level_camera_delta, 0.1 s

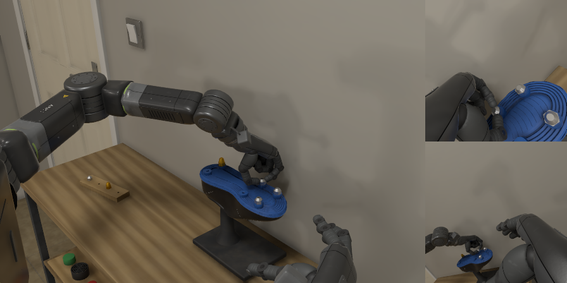R 82 430 561, -44 22 87, 84 -25 48, 96, tips 15 -12 123, 21 106 124, 4 106 125, -13 107 122, -28 104 102. L 80 581 992, -1 100 0, -91 -1 -40, 3, tips 18 -33 106, 18 -60 107, 6 -43 66, -10 -40 58, -21 -40 53. Base. Camera 785, -2 43 90, 100 6 0

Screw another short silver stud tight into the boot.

R500499500500500500500 L502500500500541499497t500495497i500503498m500500498r500499499l500499499 B500500500
